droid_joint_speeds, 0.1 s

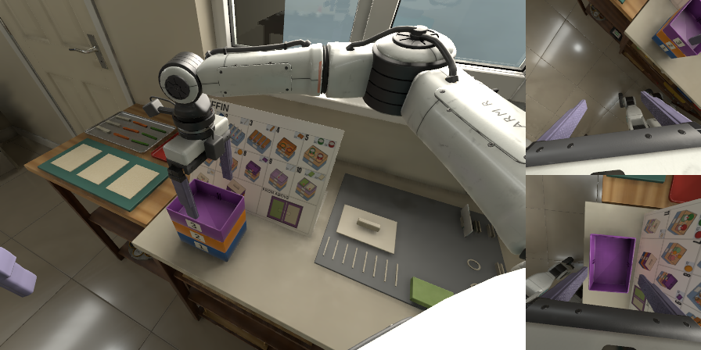R joints 97 18 -100 78 98 -84 21, 520 -71 181, 0 0 -100, 61 -79 0, 119. L joints -28 130 41 121 -57 77 -129, 363 251 295, 0 0 -100, 0 -100 0, 128. Torso joints 388. Base. Head -24 44. Camera 145 -33 581, 66 -29 -70, -41 -91 0

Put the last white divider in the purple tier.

[0.17, 0.70, 0.05, 0.74, 0.01, -0.10, 0.54, 0.38, 0.00, -0.01, -0.01, 0.01, -0.01, -0.01, 0.00, 0.00, 0.004, 0.000, 0.000, 0.00, 0.00, 0.00]
